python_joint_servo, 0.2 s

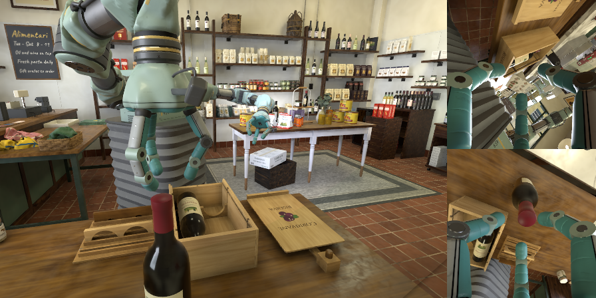R joints 116 47 -120 42 -110 116 -86, 567 -535 1158, 1 -1 -100, -78 -63 0, 50, tips 0 -33 146, 28 16 147, -28 16 147. L joints 62 75 -71 120 -72 54 8, 407 199 1052, 14 -81 -57, 98 3 19, 50, tips 0 33 147, 28 -17 146, -28 -16 147. Torso joints 431. Base. Camera 801 -772 1282, -48 83 -27, 87 50 0
right.servo_j([2.022, 0.815, -2.101, 0.740, -1.913, 2.024, -1.495])
right.gripper.move(0.050)
right.move_thumb(0.000, -0.033, 0.146)
right.move_index(0.028, 0.016, 0.147)
right.move_middle(-0.028, 0.016, 0.147)
left.servo_j([1.086, 1.315, -1.236, 2.102, -1.248, 0.934, 0.132])
left.gripper.move(0.050)
left.move_thumb(0.000, 0.033, 0.147)
left.move_index(0.028, -0.017, 0.146)
left.move_middle(-0.028, -0.016, 0.147)
torso.move(0.431)
base.move(0.000, 0.000, 0.000)

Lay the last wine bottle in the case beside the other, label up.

right.servo_j([2.002, 0.814, -2.109, 0.677, -1.904, 2.038, -1.525])
right.move_middle(-0.029, 0.016, 0.146)
